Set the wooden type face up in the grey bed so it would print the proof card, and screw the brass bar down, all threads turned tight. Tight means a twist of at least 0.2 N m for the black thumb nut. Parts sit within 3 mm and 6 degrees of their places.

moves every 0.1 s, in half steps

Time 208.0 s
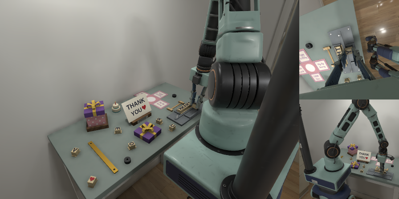C532 R556625437493599508567510427023e555479389

R502522501
R500518500
R500512500
R503506499
R504504500
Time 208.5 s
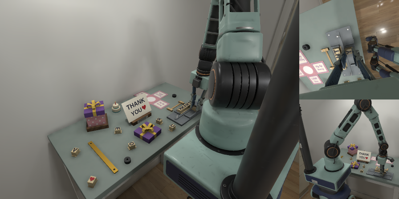C532 R557629437493599508567511427023e557481392

R502506501495498497500
R501506503490500493500
R499508502489500490500
R499508502493500492500
R499508502495500496500
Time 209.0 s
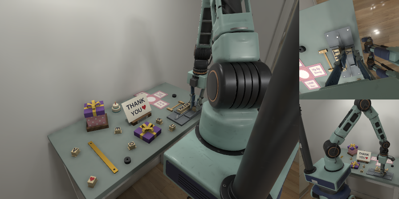C532 R556630438499600500568501426023e550483396

hold
hold
R500508500500500500510
R500508500500500500508
hold
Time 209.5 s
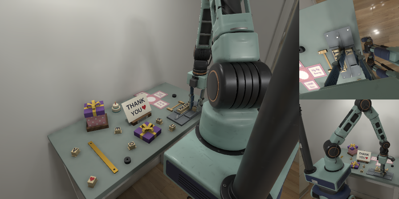C532 R556630438499600500568501426031e549484396

hold
R500496500500500500504
R500476500
R497454496500498500500
R480452482500490500500
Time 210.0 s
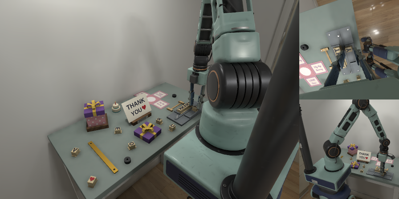C532 R556624437499600500569501427035e549481393

R456462466500478500500
R432464448500468500500
R414462433500460500500
R407464425500454500500
R405468424498452499500
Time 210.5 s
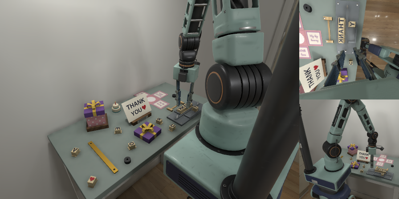C532 R535614420500600501590500456035e542471376

R403476424497452501500
R404486426497454501500
R405494424499454502500
R401500423499452502500
R403502424497454501500
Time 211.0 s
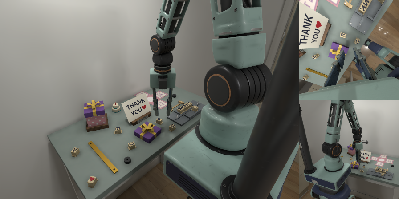C532 R508611399500600501600500500035e535466363

R402504425497454501500
R402504425499454502500
R402506425499454502500
R414518433497458501500e448514502
R431534445497466501500
